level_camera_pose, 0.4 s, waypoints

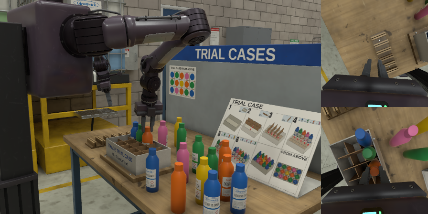R -54 324 1176, -7 98 19, 95 0 33, 25. L -270 272 1505, 21 98 3, 14 0 -99, 18. Base. Camera 1290, 0 19 98, 100 -1 0
R486581544493598519595500533025 L432568626521598503514500401018 B500500500

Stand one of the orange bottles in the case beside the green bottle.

R487581544493598519594500533038 L433568626
